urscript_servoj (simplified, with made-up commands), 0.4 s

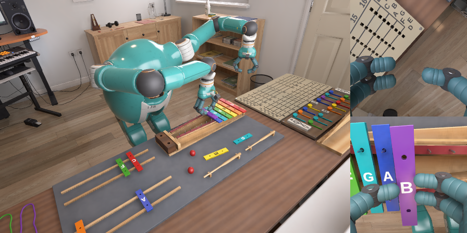R joints 129 26 -82 98 -80 83 15, 387 106 101, 0 0 -100, -9 -100 0, 16, tips 0 -19 130, 12 14 131, -12 14 131. L joints 125 128 -89 122 -74 93 -127, 339 469 173, 0 0 -100, -84 -53 0, 28, tips 0 23 129, 12 -22 130, -12 -22 130. Torso joints 354. Base. Camera 956 -511 662, -66 49 -57, 64 77 -7
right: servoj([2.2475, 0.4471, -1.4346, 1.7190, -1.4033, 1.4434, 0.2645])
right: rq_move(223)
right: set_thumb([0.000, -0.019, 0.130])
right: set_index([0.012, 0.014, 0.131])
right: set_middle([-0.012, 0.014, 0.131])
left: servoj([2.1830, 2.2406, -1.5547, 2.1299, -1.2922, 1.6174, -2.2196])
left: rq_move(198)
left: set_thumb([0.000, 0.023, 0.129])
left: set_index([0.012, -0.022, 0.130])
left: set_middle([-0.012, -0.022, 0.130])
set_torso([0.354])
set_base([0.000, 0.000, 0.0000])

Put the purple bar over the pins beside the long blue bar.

right: servoj([2.2380, 0.4453, -1.4438, 1.7293, -1.4252, 1.4300, 0.2666])
right: rq_move(253)
right: set_thumb([0.000, -0.015, 0.128])
right: set_index([0.012, 0.009, 0.129])
right: set_middle([-0.012, 0.013, 0.131])
